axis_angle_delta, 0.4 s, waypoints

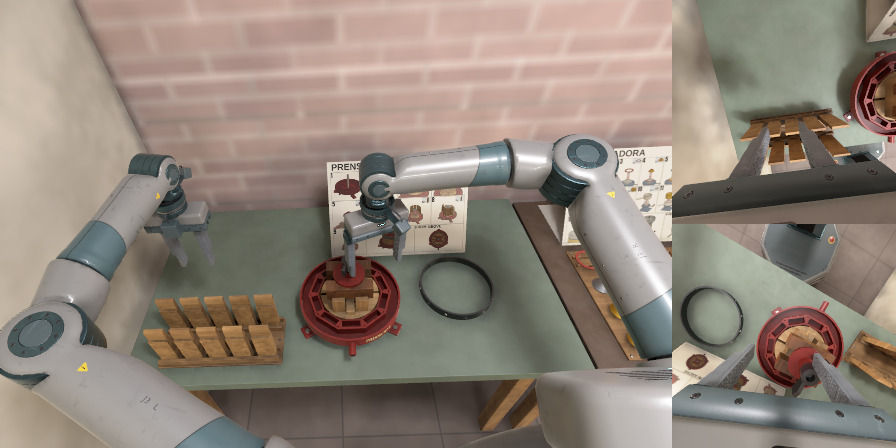R 572 88 223, 0 0 -100, -21 98 0, 107. L 641 506 245, 0 0 -100, -13 -99 0, 54. Base. Camera 30 228 925, 70 -7 -71, -15 -99 -5

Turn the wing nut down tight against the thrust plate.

right position: 4.0 3.5 -0.1; rotation: 0.42 0.40 0.81 0.3; gripper: 10.8
left position: 0.0 0.0 0.0; rotation: 0.18 -0.98 -0.01 0.1
base: 0.0 0.0 0.0
